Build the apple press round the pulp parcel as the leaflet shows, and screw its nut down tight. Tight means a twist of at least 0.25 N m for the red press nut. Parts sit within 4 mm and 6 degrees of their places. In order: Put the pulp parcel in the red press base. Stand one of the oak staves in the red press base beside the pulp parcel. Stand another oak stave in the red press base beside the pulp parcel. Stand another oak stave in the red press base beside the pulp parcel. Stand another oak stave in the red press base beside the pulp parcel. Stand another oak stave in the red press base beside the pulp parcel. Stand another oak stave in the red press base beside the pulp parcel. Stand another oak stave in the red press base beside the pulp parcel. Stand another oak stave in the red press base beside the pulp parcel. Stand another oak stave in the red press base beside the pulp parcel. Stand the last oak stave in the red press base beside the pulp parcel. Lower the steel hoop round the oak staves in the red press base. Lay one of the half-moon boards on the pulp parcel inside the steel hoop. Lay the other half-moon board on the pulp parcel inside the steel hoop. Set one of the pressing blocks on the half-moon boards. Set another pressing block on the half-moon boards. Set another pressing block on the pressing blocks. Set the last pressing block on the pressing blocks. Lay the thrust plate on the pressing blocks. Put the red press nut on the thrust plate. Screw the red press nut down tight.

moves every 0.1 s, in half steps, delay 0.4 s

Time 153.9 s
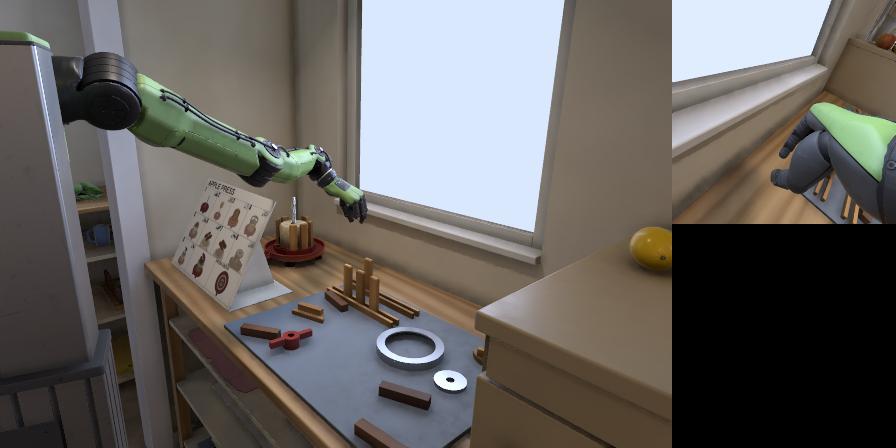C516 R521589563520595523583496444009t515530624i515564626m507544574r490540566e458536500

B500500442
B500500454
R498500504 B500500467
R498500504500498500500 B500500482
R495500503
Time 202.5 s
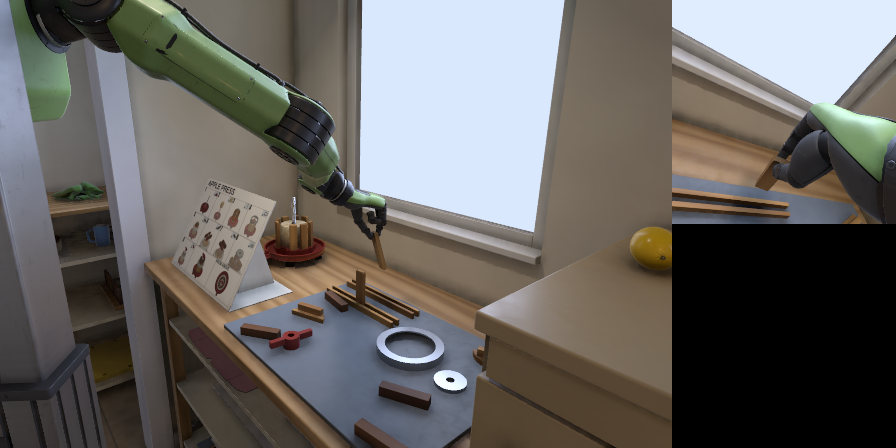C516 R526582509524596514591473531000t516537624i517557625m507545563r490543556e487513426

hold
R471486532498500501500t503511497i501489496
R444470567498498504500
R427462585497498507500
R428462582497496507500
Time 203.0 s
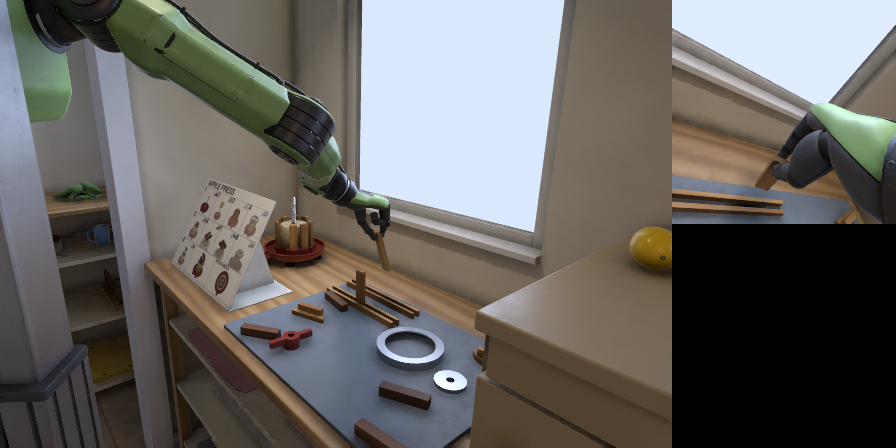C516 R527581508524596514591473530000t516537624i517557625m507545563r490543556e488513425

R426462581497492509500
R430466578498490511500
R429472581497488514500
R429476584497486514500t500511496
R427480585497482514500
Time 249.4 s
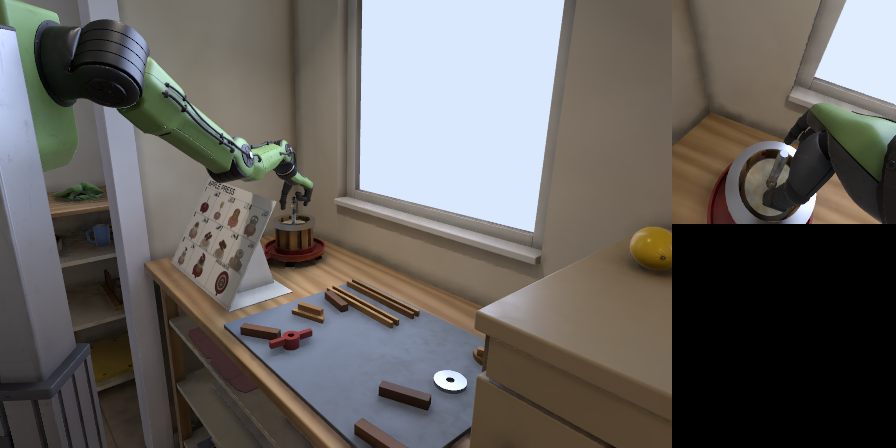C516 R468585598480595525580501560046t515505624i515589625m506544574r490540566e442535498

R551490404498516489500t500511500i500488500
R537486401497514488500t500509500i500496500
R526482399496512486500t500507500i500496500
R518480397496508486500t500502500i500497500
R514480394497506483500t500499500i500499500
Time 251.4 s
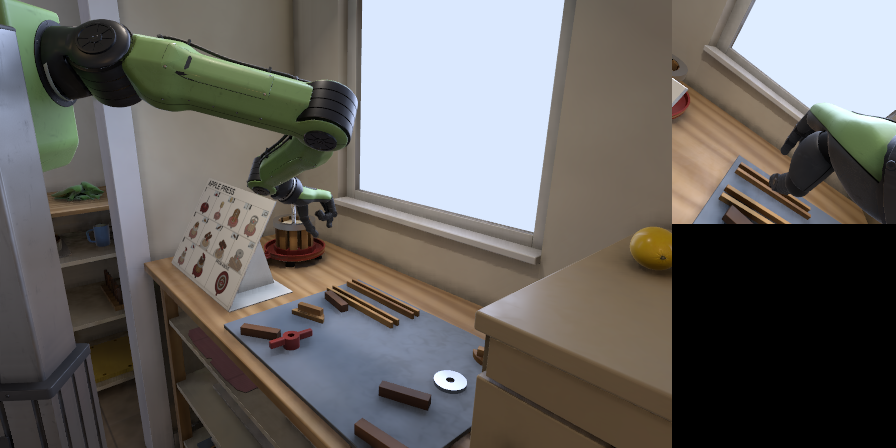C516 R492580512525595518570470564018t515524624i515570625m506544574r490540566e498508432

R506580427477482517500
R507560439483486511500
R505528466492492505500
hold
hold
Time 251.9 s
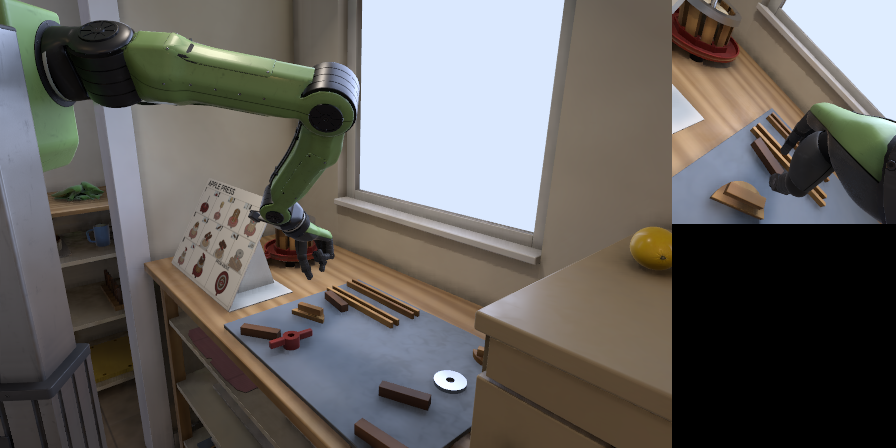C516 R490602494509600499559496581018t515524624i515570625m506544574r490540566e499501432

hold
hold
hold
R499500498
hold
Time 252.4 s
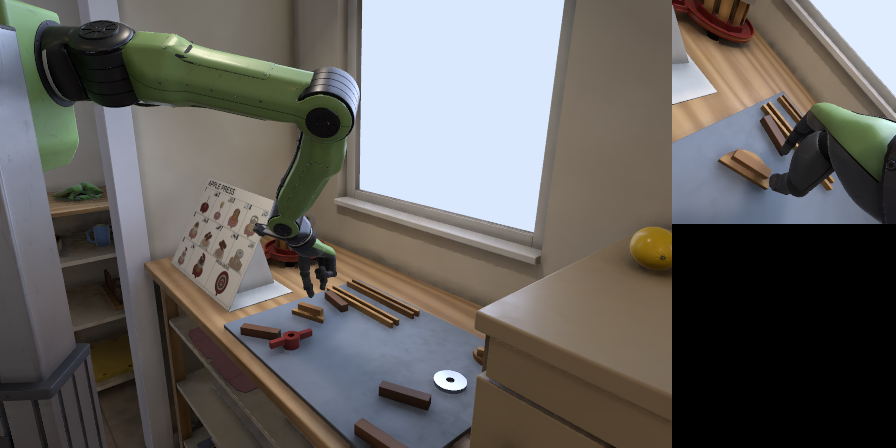C516 R490608488505600494555502584018t515524624i515570625m506544574r490540566e498503428

R500500500
hold
hold
R503526501506500506500
R504550502512498511500
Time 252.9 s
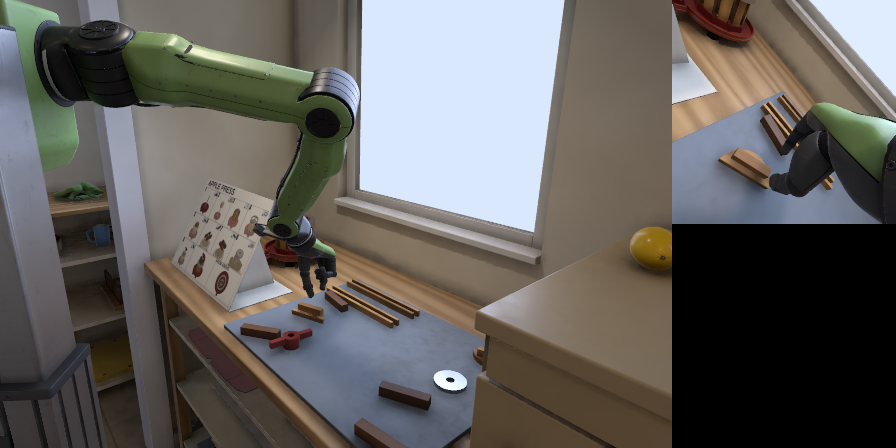C516 R490608488505600494555502584018t515524624i515570625m506544574r490540566e498503428

R500556500511498510500
R497544502508498505500t500503500i500497500
R496536505504500500500t500504499m500500499r500500499
R499528506t500502500m500499500r500500499
R499516503t500503499i500497499m500500499
Rt500498500i499500500m500500501r500500501
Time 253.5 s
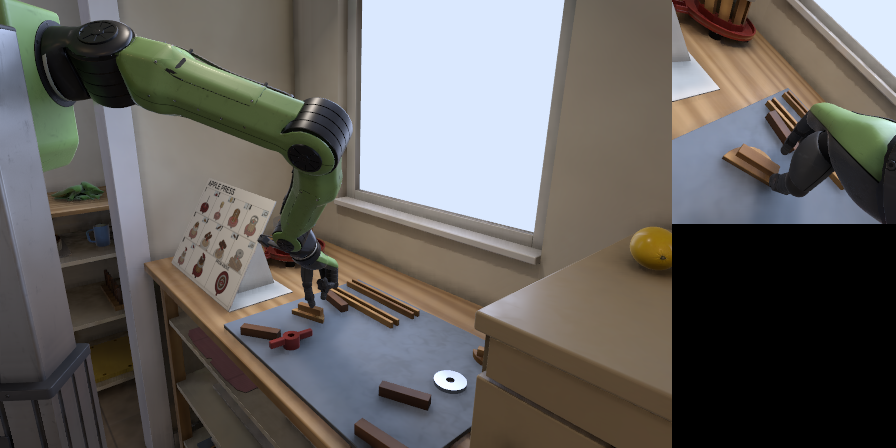C516 R491616487500600499554501584018t515524624i515570625m506544574r490540566e493516415

Rt500503499i500496499m500501500r500501500
Rt500501501i500499501m500500501r500500501
Rt500503501i500497501
Rt500502501i500497501
Rt500504500i500494500
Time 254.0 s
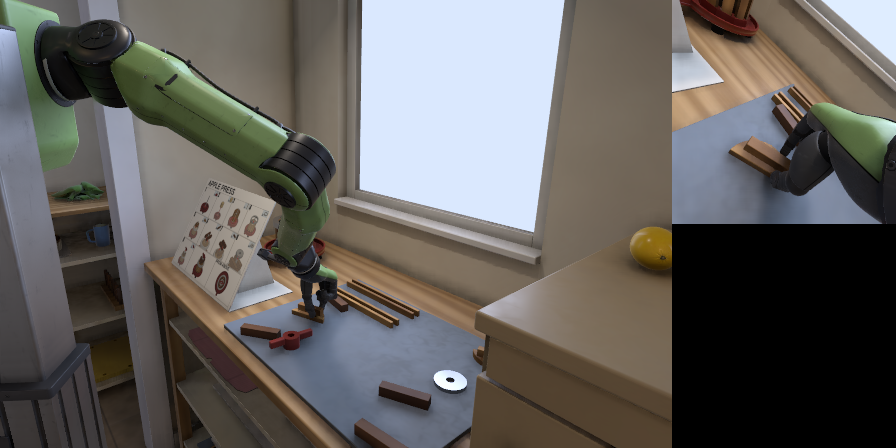C516 R490622488500600501554499584012t515528624i515566625m506543574r490540566e488526410

Rt500505500i501493500
Rt500505500i501493500
Rt500502500i501498499
Rt500504499i501494498m500500499r500500499
Rt501509497i502490496m500500497r500500497
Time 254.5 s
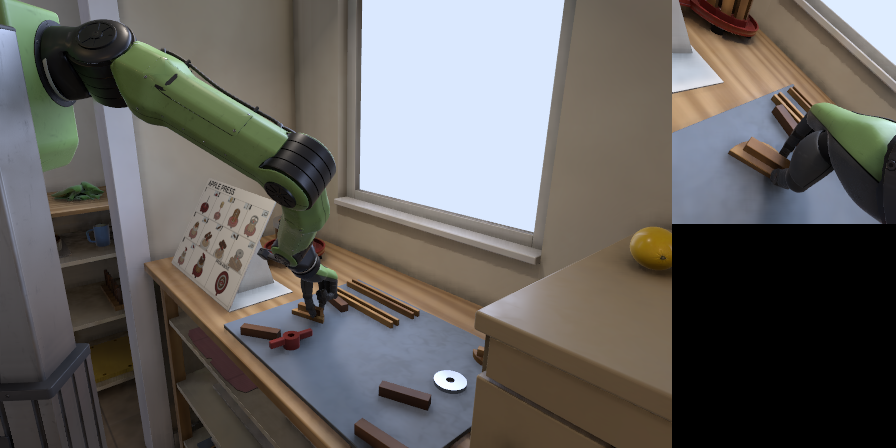C516 R490621488500600501554499584007t515531625i515563626m506543574r490540566e488526410

Rt501511496i502486495
Rt501511496i502487496m500500497r500500497
Rt501512496m500500497r500500497
Rm500500497r500500497
Rm500500497r500500497
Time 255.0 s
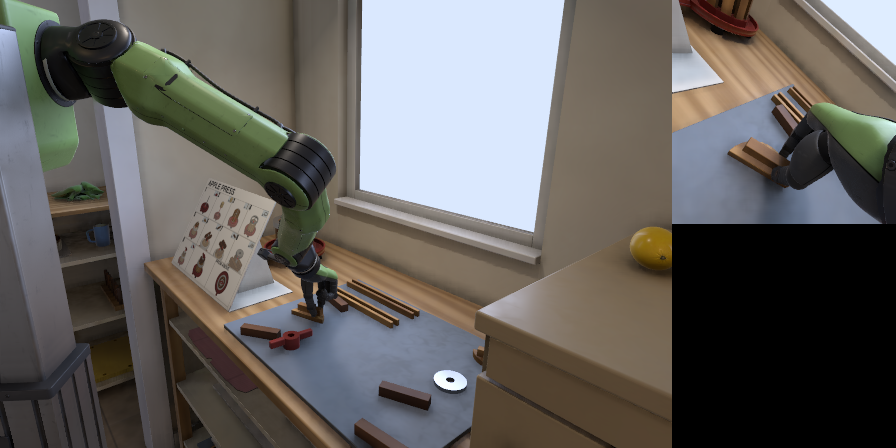C516 R491621488500600501554499584003t515533625i516559626m506543573r490540565e488526410

hold
R500498500m500500497r500501497
R500484500
R502468503m500500497r500501498
R518450517500506496500
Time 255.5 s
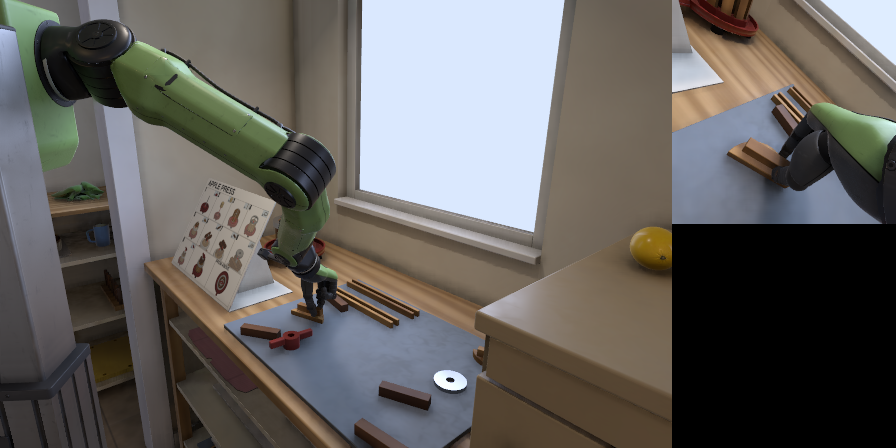C516 R491621488500600501554499584003t515533624i516558626m506544569r490540560e488526410

R536438532500512488500m500501497r500501499
R552438545503514482500
R563446552508516479500
R570450555511518479500r500501499
R572452554512518478500
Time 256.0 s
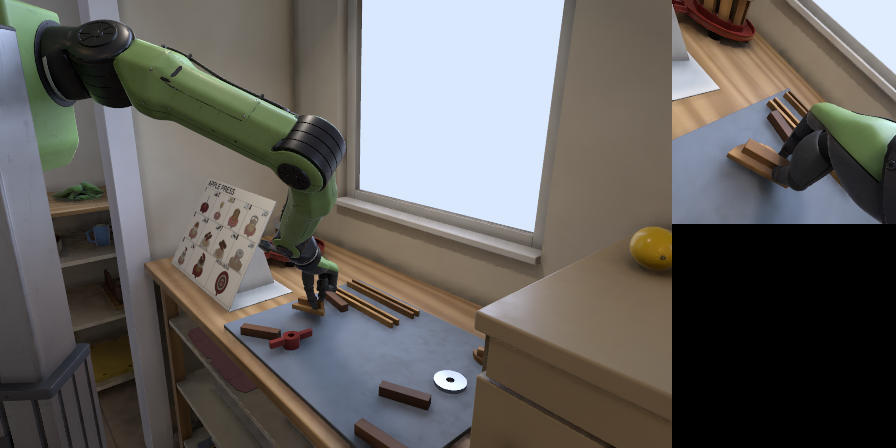C516 R492616490501600501555499583003t515533624i516558626m506544565r490541557e492518415

R572452554512518478500
R573452556513518480500
R576450556513518483500
R577450558513520483500
R577450558511522484500
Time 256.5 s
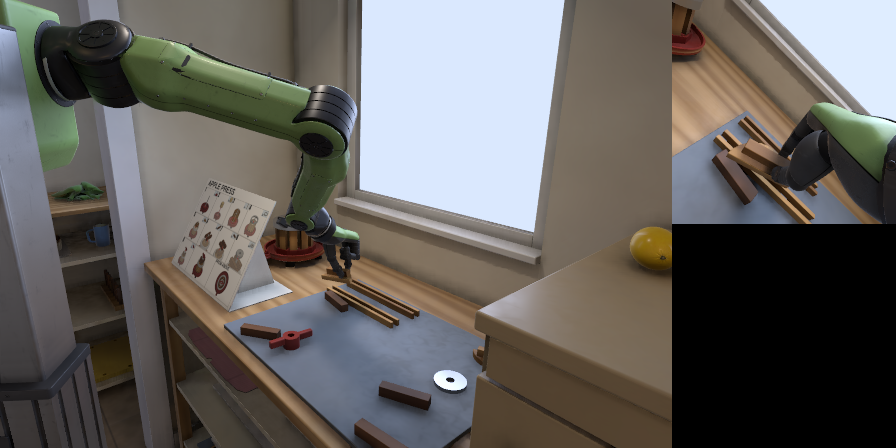C516 R509601503519598506565483574003t515533624i516558626m507545563r490543556e497510426

R577448558509522487500
R577448558508522490500
R571450557506522494500
R546466535503514498500
R517482513t502512497
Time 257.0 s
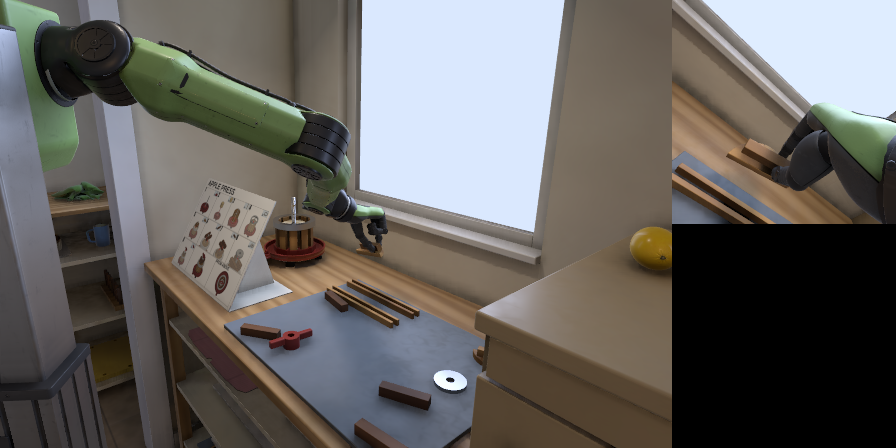C516 R529590517535593511573465559003t515533624i516558626m507545563r490543556e493521430

hold
R500494496502500499500
hold
hold
hold
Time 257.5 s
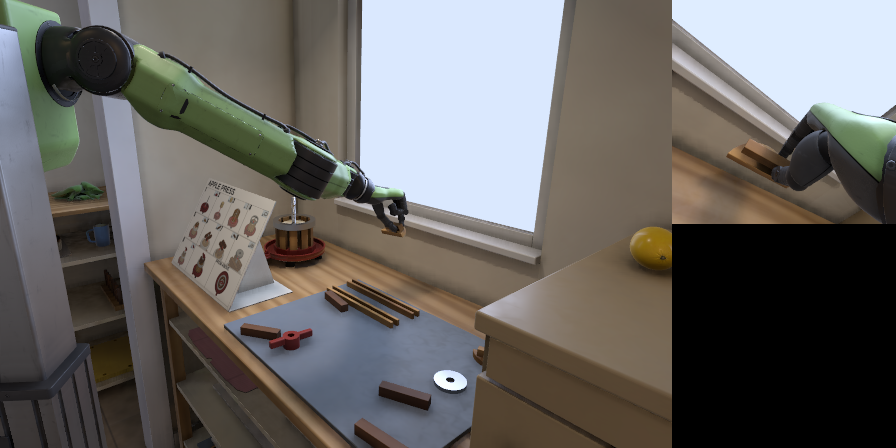C516 R542581529540591509579460546003t515533624i516558626m507545563r490543556e488530441

R500498500
hold
R500498500
hold
hold
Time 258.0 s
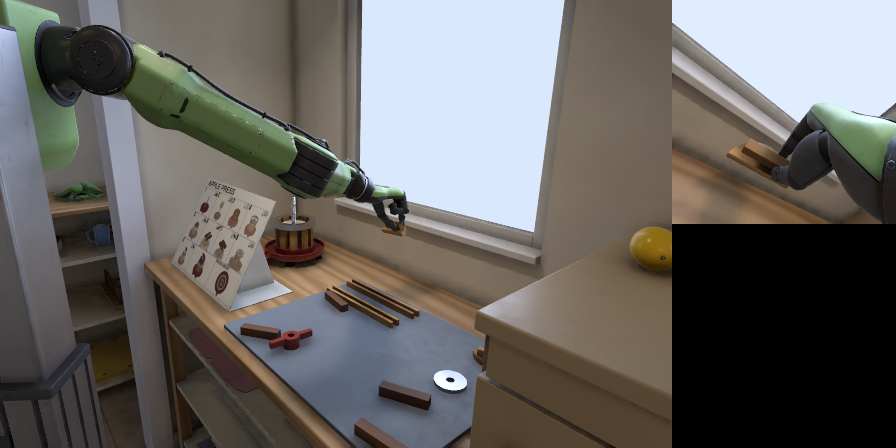C516 R542581528541591510579460546003t516533624i516558626m507545563r490543556e489530441

B500500504
B500500517
B500500535
R496498505 B500500552
B500500562
R496498505 B500500567
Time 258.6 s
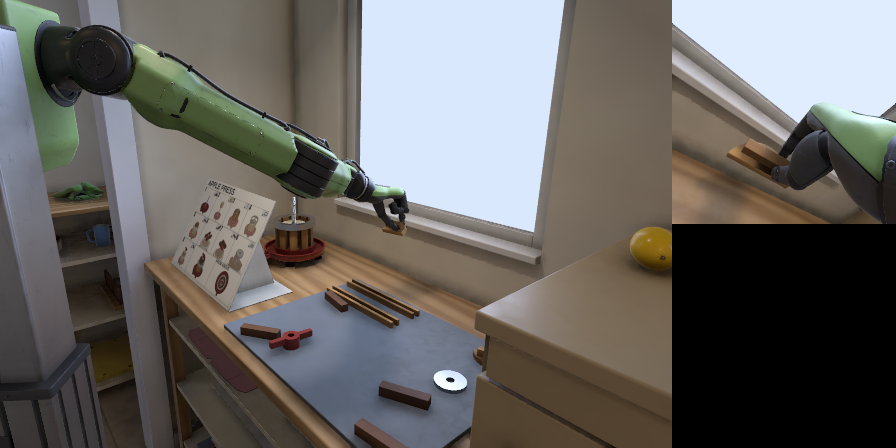C516 R542580529541591510579460546003t516533624i516558626m507545563r490543556e489529441

B500500566
B500500558
Rt503512496 B500500545
R501500498 B500500527
hold
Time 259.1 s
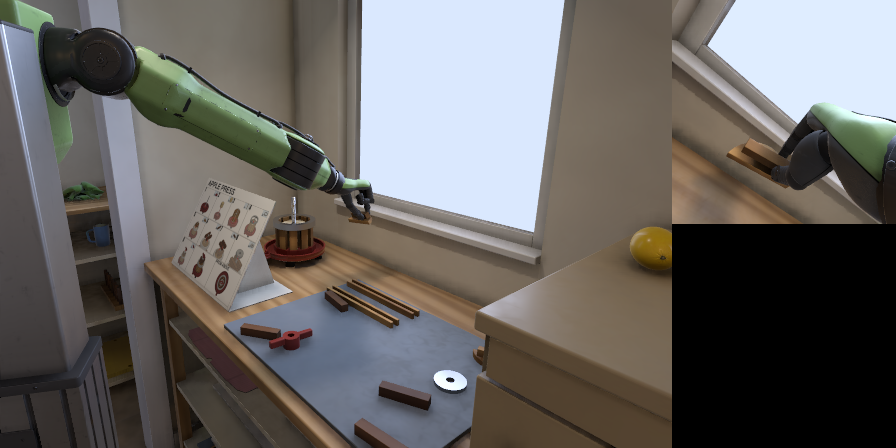C516 R518580558538591517569460560003t516533624i516558626m507545563r490543556e481530461

R505500497
R503500497
hold
hold
hold
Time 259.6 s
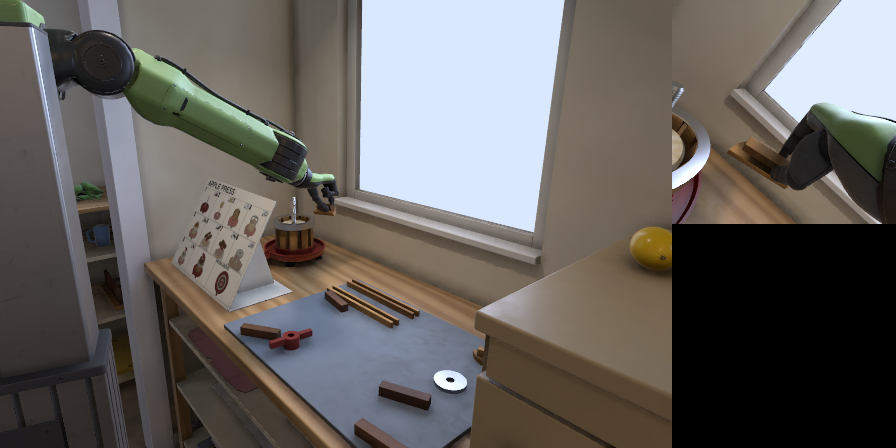C516 R496580576536591522560460569003t517533624i516558626m507545563r490543556e474530476

R500504500
R500512500e500514500
R500516500e500518500
hold
hold
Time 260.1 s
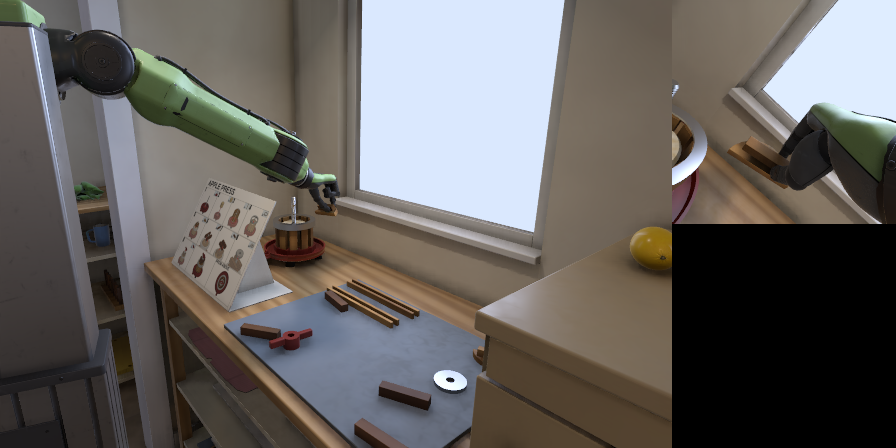C516 R497580576536591522561460569003t517533624i516558626m507545563r490543556e474529475

R498498499
hold
Rt500512497
R499500504500502500500
R487498522498512507500
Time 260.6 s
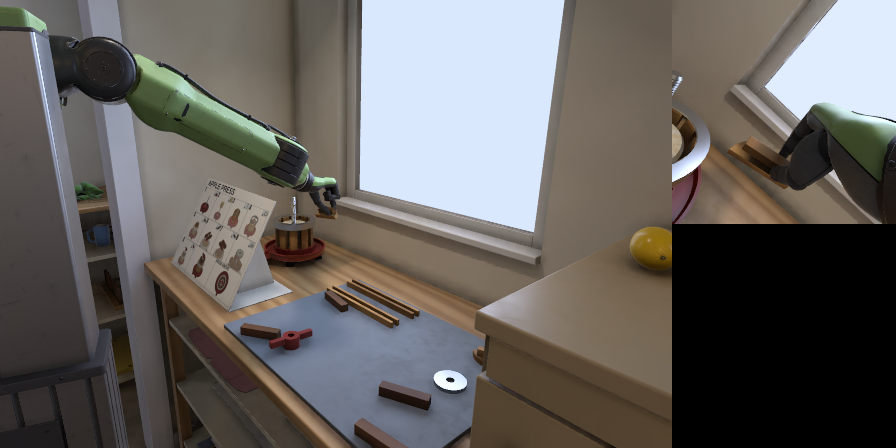C516 R498583576536591522561460569003t517533624i516558626m507545563r490543556e474532475

R471496542496522516500
R458496558493524522500
R454498563492520525500
R456498564488514528500
R460500565486508528500
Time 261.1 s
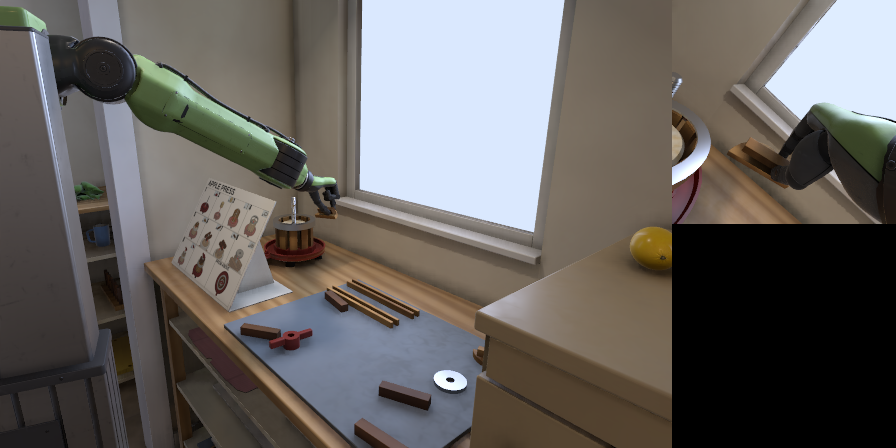C516 R497583577535592520564461567003t516533625i516558626m507545563r490543556e472534477

R462500563484502529500
R462500555486496526500
R472498536492494516500
R487498514498498507500
hold
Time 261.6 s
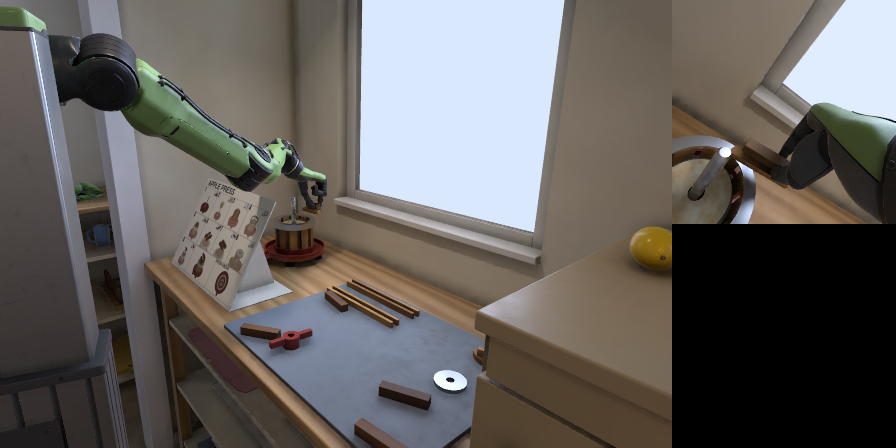C516 R485583593515599506580484558003t516533625i516558626m507545563r490543556e450537501

R503498497500500500500
R502500500
hold
R498500500
R489516497502500500500
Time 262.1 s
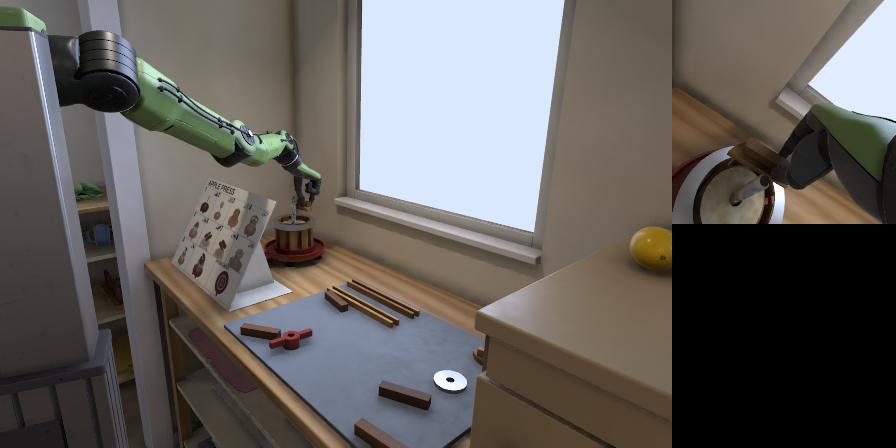C516 R479583600502600499580499560003t516533625i516558626m507545563r490543556e440527513

R479536491504500499500
R479544489504500499500
R486538493
R493530496502500501500
R497524497
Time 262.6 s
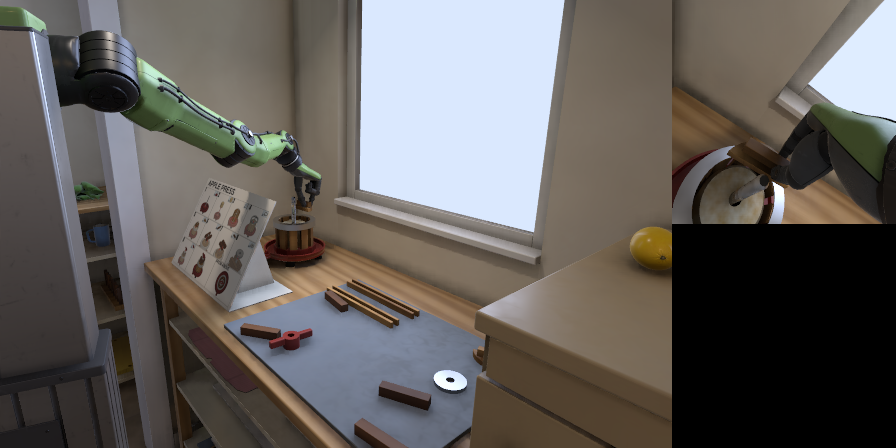C516 R478584600502600500579499561003t516533625i516558626m507545563r490543556e440528513

R500514498
hold
hold
hold
R498506500t502510497i501490497
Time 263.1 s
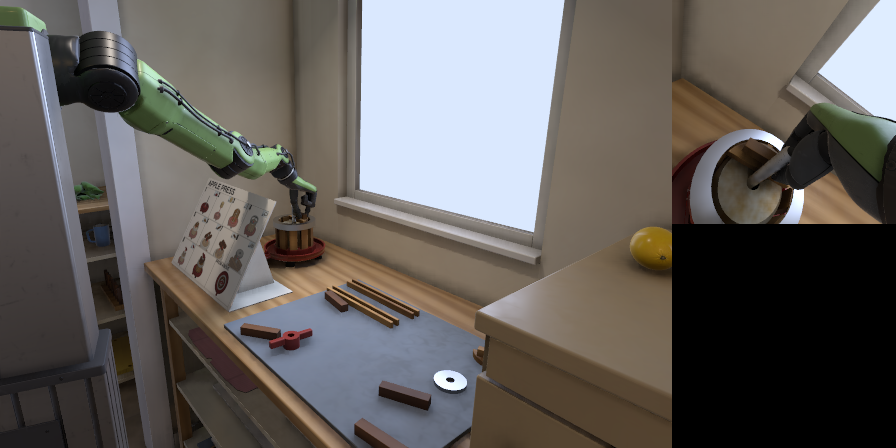C516 R475593598502600502579497561003t516533625i516558626m507545563r490543556e440533510

Rt501504499i500496499
R498506500498500499500t500499500i500501500
Rt500498500i500502500
Rt501497500i500503500
R499506496t502497500i500504500
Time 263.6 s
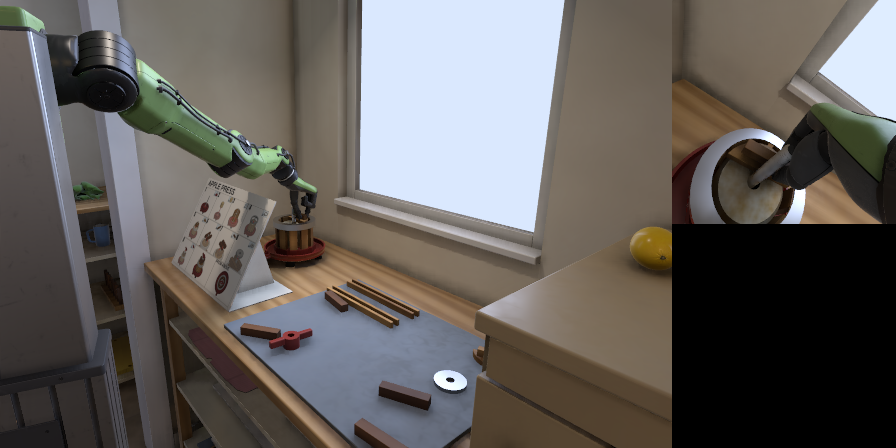C516 R475594598501600503579497561003t515533625i516558626m507545563r490543556e439533510

Rt502496500i499505500m500499504r500498504
Rr500499505
Rt503498500m500498505r500499505
Rt503500500m500500506r500499506
R496504493t504500500i500499499
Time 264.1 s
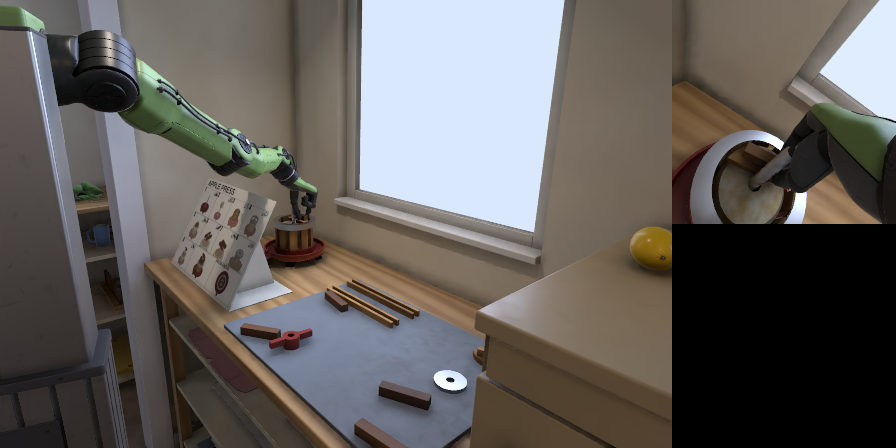C516 R475594599501600504579497561009t513529625i516562626m507545563r490543556e439532511

R497494495t504501500m500501504r500499504
R497482495495502495500
R497460495495504495500t503501500m500500502
R502444491494504493500m500500502
R502452493t502502500
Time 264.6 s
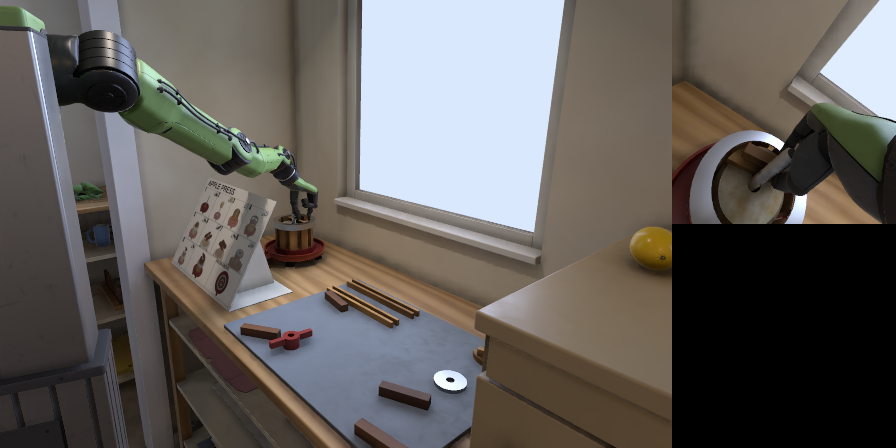C516 R475594599500600504579498561013t514527624i515565626m507543571r490541564e439532512

R502476493498502499500
hold
Rt499501500
R500500500
Rt498500500
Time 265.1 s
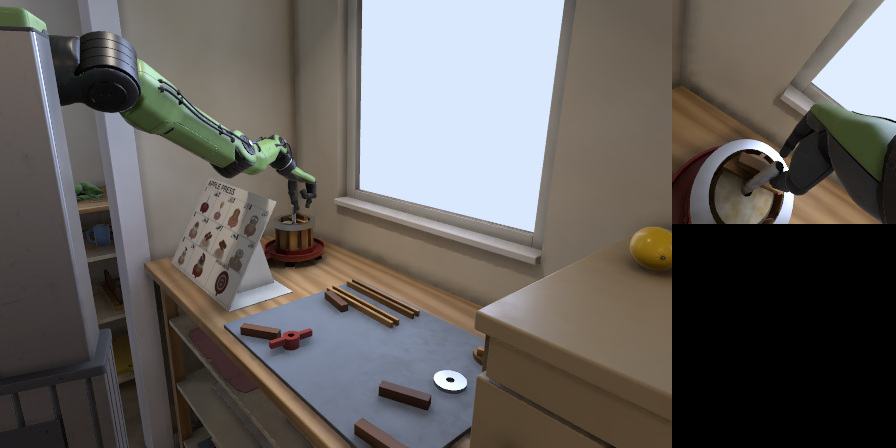C516 R475585599504600501580497560012t516527624i515565625m507543574r490540566e441533510

B500500497
B500500485
B500500466
R504500499 B500500450
R508500498 B500500442
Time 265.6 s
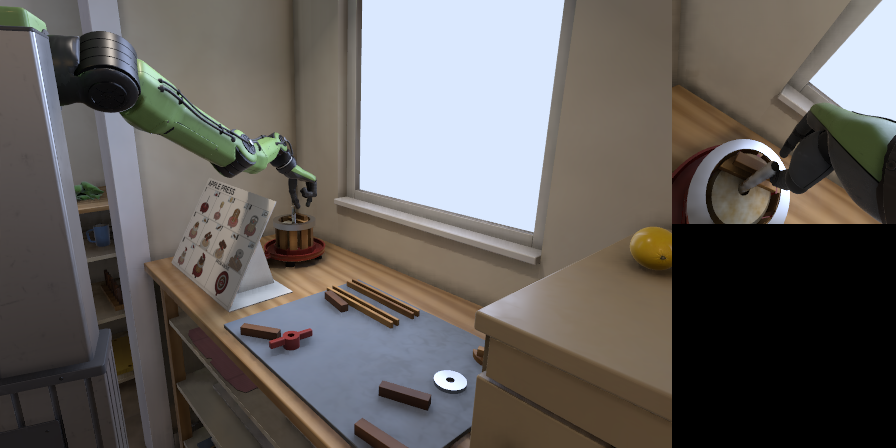C516 R475585598503600500580497560010t516529624i515565625m507543574r490540566e441532510

B500500445
B500500457
R494498502 B500500476
R492500502
R492500502
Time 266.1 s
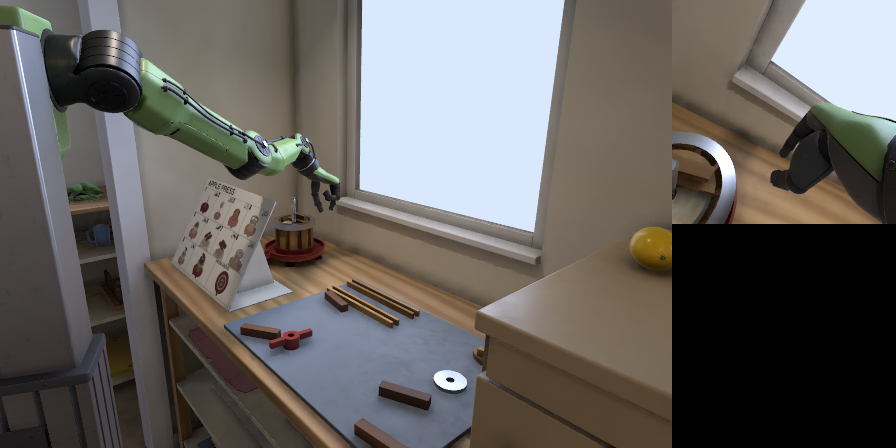C516 R498585584504600499587497549010t515529624i515565625m507543574r490540566e453532500

hold
hold
hold
R500500500
R498510501e500510500
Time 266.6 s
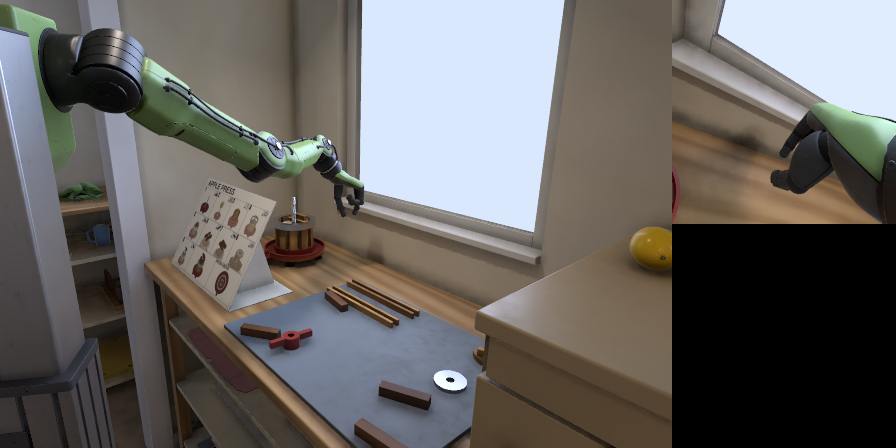C516 R511585573503600499591497542010t515529624i515565625m507543574r490540566e460532494

R498522501e500524500
R500530500e500530500
R500520500e500522500
R500508500
hold
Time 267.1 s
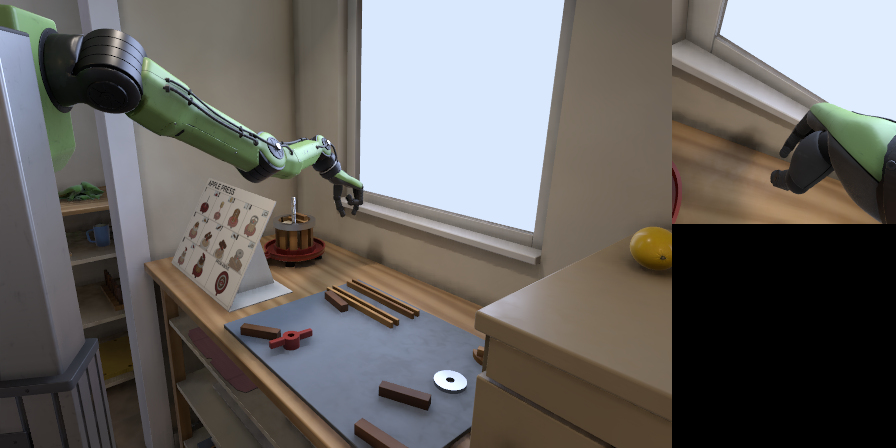C516 R511585573503600500591497542010t515529624i515565625m507543574r490540566e460533494

hold
hold
R500500500
R512508488498500496500t500495500i500505500
R537526458497502490500
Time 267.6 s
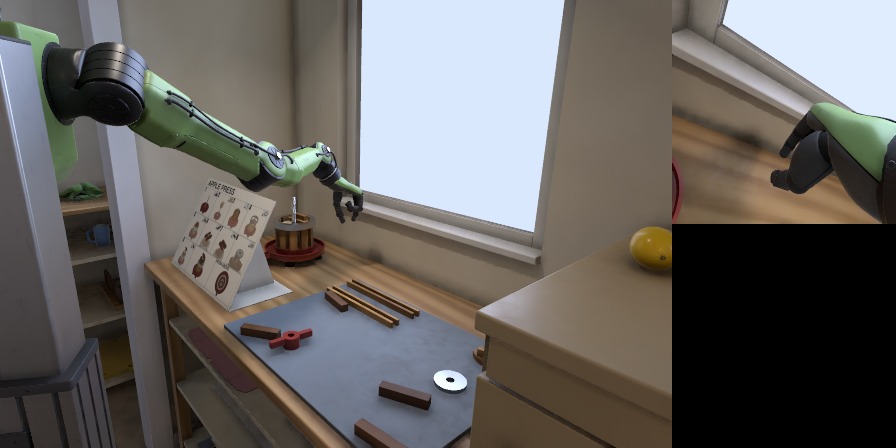C516 R511590573503600499591497542010t515529624i515565625m507543574r490540566e460538494

R558538432495504485500
R567540421495502480500
R568536421497502479500
R565534418497502479500
R564526416498502481500
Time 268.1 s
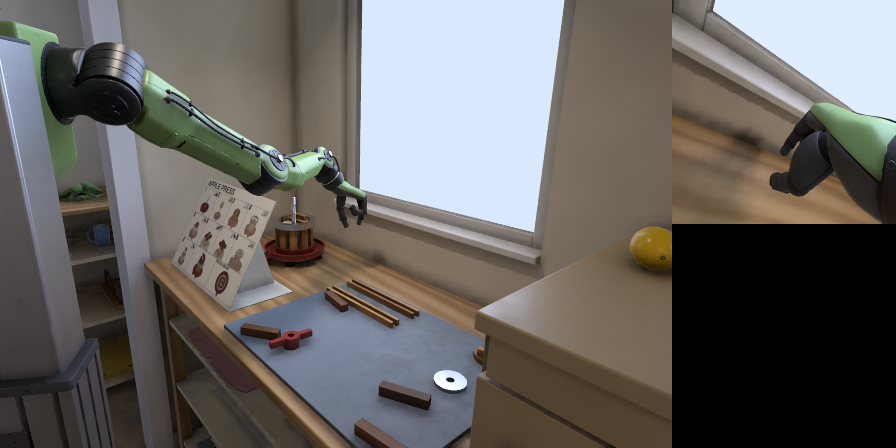C516 R516593568508600498591494541017t515525624i515569625m507544574r490540566e461539491

R565522413499500480500
R564518412499498480500
R563516410499496480500
R560514407500492482500
R556510404499490485500
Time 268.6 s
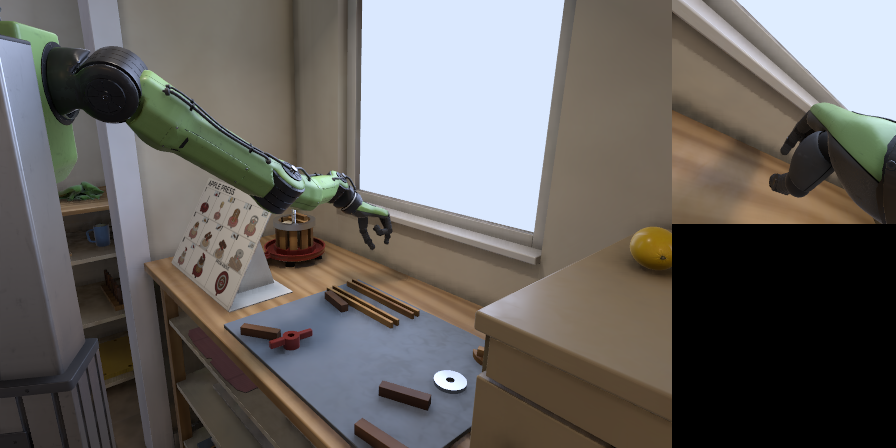C516 R534601547525597495589479540018t515524624i515570625m507544574r490540566e471545473

R553510402498486487500
R547512400497482493500
R544514397493478499500
R538516395489478505500
R537518396486480509500
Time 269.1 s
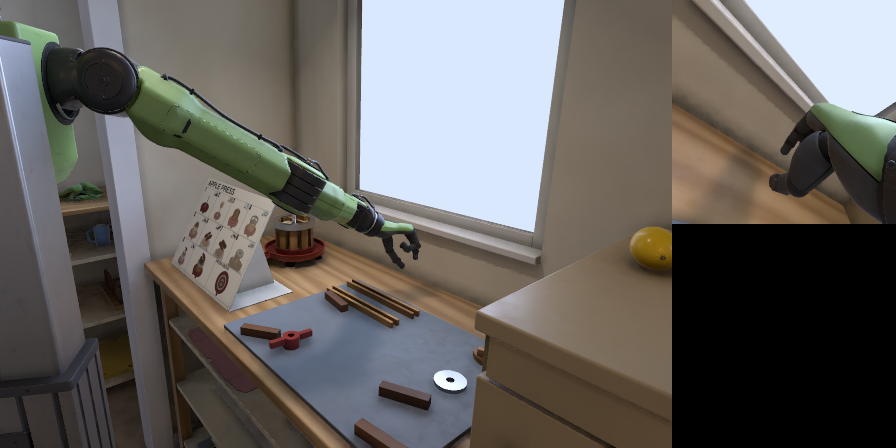C516 R551605523541591497582465545018t515524624i515570625m507544574r490540566e483540452

R537516393483484510500
R540510394479486512500
R543504395479486512500
R544498397478486510500
R543494395480486510500
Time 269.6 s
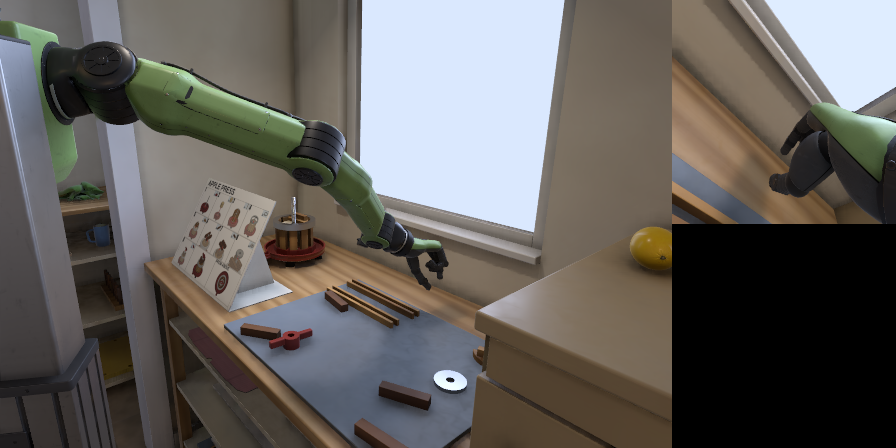C516 R562608497539592497572471563018t515524624i515570625m507544574r490540566e493523439

R536494394480486510500
R526496392483484510500
R514498391484482512500
R502500388485480514500
R494500410487482511500
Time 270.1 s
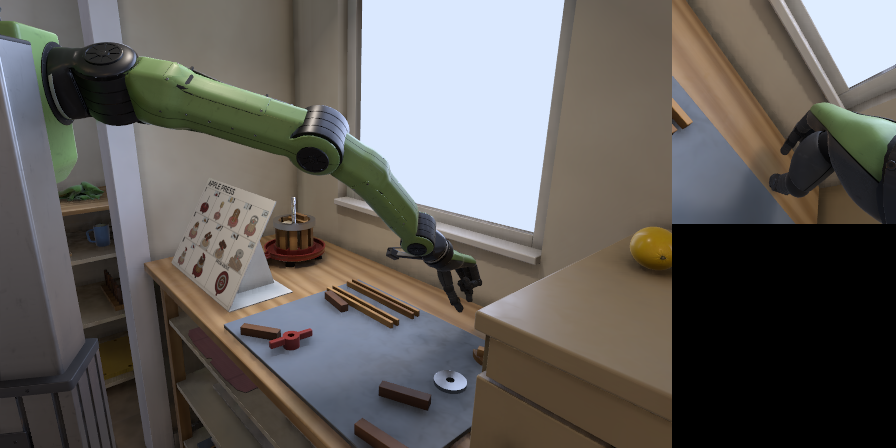C516 R573609470531594485565490575018t515524624i515570625m507544574r490540566e494517434

R495500452
R497500488499498503500
hold
hold
R498524505495500489500
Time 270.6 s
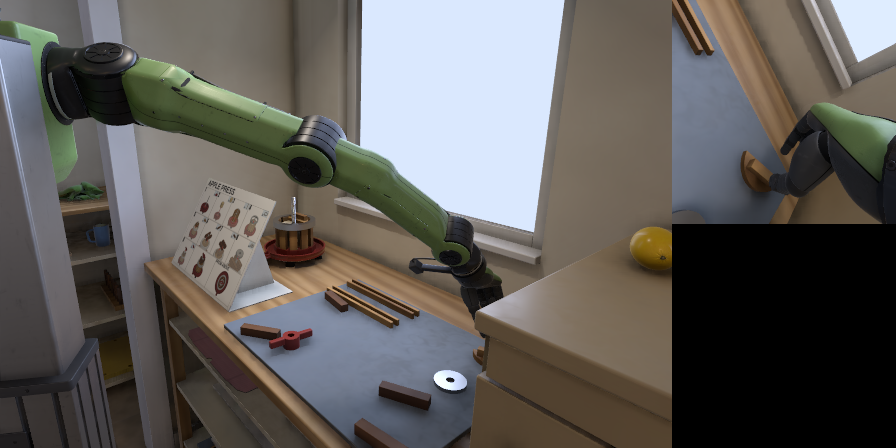C516 R576609443525594477553506585018t515524624i515570625m507544574r490540566e493521427

R497548508491502478500
R495554509493500477500
R498544505496500482500t500503500i500497500
R499536503498498487500t500504499
R498528501498498492500t500502500
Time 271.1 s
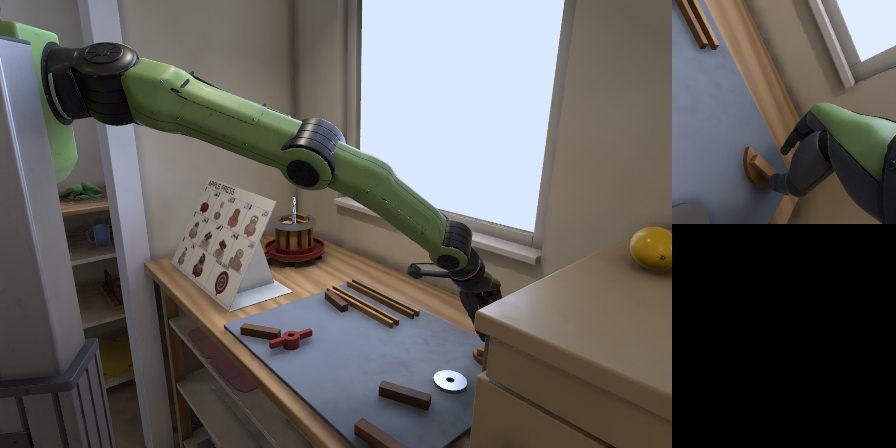C516 R575612444529592476553505585018t515524624i515570625m507544574r490540566e492522426

R498516501500500496500t500503500i500498500
Rt500506499i500494499m500500498r500500498
R500500500t500501500i500499500m499500500r499500500
Rt500502500i500498500r500500501
Rt500502501i500498501m500500501
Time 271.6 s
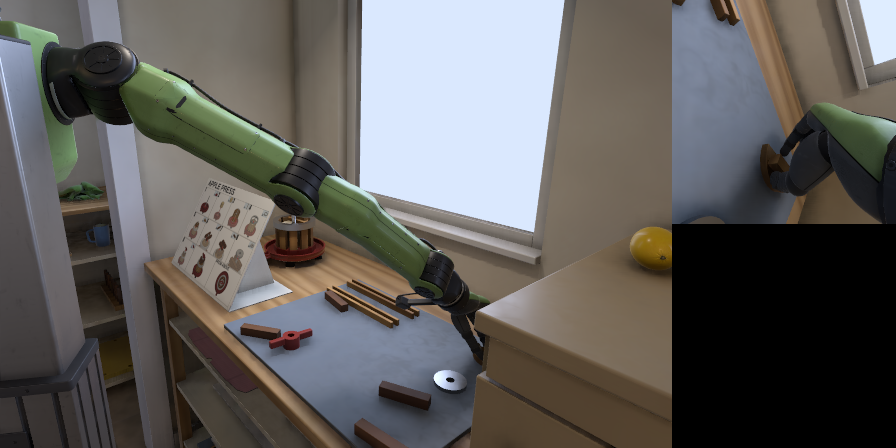C516 R575621445541587473553501585013t515527624i516567625m507544574r490540566e488534427

hold
Rt500504500i500495500
Rt500499500i500494500
Rt500503499i500496499r500500499
Rt501508498i501493497m500500498r500500498
Rt501510497i501492496m500500497r500500497
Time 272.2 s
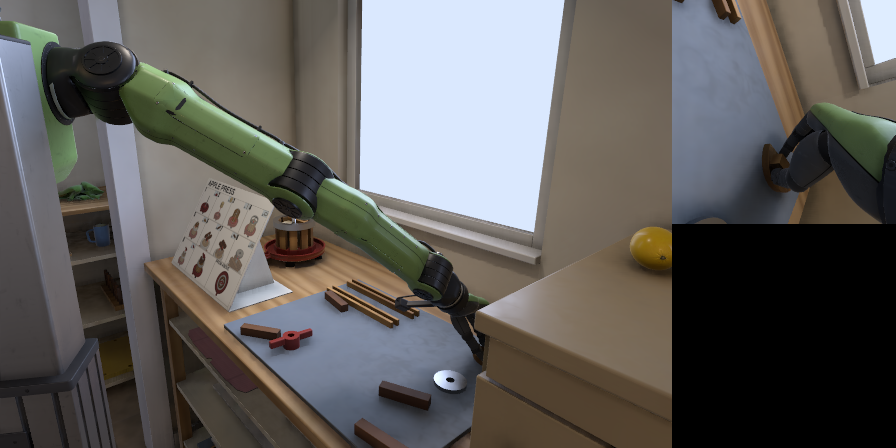C516 R575622445541587474553500585007t515531624i516563626m506543574r490540566e487535427

Rt501508498i501493498m500500497r500500497
Rm500500497r500500497
Rt501507498i501494498m500500497r500500497
Rt501509498i501493498m500500497r500500497
Rt501511497i501492497m500500497r500500497
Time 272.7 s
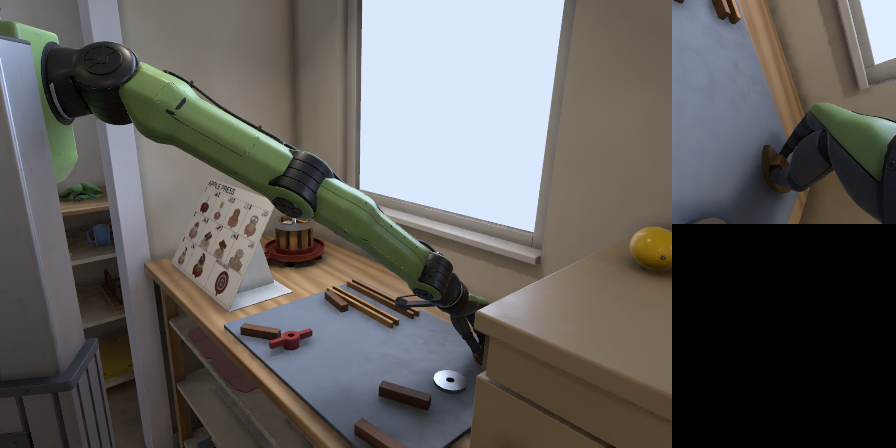C516 R575622445541587474553500585006t515532624i516560625m507544572r490540565e487535427

R500498500t501512497i502490497m500500497
R502486499496502502500m500500497r500501498
R503470507496504502500
R511456532498510496500m500500497r500501498
R515454559503514488500
